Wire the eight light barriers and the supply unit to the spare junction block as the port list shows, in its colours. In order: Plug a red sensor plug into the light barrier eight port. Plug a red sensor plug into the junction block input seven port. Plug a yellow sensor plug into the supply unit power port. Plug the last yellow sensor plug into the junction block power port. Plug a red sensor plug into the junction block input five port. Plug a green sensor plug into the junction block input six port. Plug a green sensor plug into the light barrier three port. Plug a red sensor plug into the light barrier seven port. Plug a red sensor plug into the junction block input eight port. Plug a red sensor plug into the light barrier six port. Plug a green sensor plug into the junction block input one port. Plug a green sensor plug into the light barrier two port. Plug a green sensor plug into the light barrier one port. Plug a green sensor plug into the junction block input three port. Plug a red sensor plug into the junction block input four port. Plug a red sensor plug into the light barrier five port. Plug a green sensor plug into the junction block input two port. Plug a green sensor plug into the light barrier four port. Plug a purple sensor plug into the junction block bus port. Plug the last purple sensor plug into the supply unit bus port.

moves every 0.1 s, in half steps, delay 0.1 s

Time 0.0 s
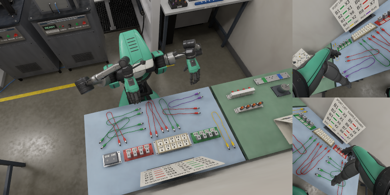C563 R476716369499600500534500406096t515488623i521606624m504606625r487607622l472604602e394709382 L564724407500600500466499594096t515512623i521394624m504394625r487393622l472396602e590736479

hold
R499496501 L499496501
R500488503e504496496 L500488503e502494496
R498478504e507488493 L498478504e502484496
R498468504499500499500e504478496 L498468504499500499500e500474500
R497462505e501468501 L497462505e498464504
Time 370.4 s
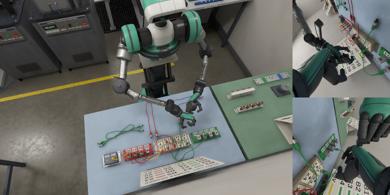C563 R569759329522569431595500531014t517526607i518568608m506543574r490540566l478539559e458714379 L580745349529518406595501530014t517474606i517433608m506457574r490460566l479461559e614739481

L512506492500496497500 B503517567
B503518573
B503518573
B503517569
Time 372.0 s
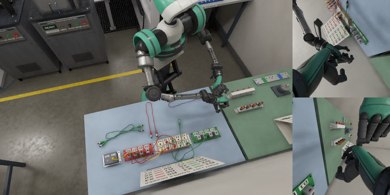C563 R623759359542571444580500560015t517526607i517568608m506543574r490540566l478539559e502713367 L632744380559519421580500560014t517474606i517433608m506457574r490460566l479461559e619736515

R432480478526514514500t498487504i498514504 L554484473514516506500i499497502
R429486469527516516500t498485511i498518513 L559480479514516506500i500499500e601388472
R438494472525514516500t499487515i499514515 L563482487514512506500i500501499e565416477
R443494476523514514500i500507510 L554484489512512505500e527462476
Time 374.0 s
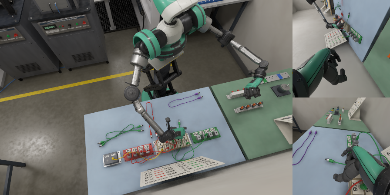C563 R547778334501587550600499499047t515504624i515589624m506543574r490540566l478539559e472710367 L667733367522550417597499526015t517474606i517432608m506457574r490460566l479461559e640709483

R500498500
hold
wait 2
L500500503
hold
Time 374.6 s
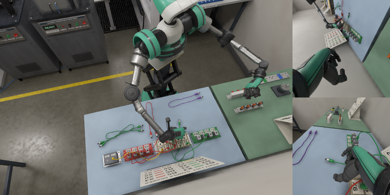C563 R547778334501587550600499499047t515504624i515589624m506543574r490540566l478539559e471710367 L667733367522550417597499526015t517474606i517432608m506457574r490460566l479461559e640709484

hold
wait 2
Rt500501499i500497496
Rt500505493i500492487
Rt501511484i501489484
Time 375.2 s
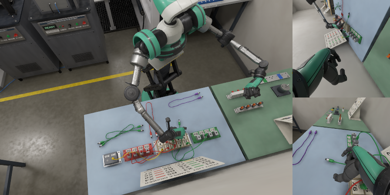C563 R547778334501587550600499499042t515506622i515584619m506543574r490540566l478539559e471710366 L667733367522550417597499526015t517474606i517432608m506457574r490460566l479461559e640710484

Rt501510485i501491488
Rt500504492i501497495
Rt500503496i500498499
Rt499501500i500498500
Rt500504500i501495499m500500498r500500498l501500499
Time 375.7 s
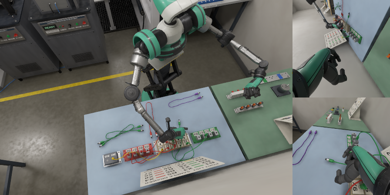C563 R547778334501587550600499499028t516516607i516576607m506543574r490540566l478539559e471710366 L667733367522550417597499526015t517474606i517432608m506457574r490460566l479461559e640710484

Rt500501499i500500501m499500500r500500501l501500500
Ri500502500m500500501r500500501
Rt500500499m500500501r500500501
Ri500501500
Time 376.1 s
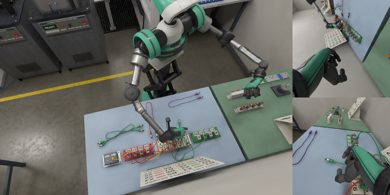C563 R547778334501587550600499499026t516518606i516575608m506543575r490540566l479539559e471710366 L667733367522550417597499526015t517474606i517432608m506457574r490460566l479461559e640710484

hold
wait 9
R504508510
R507520523500498500500
R513534539500496500500
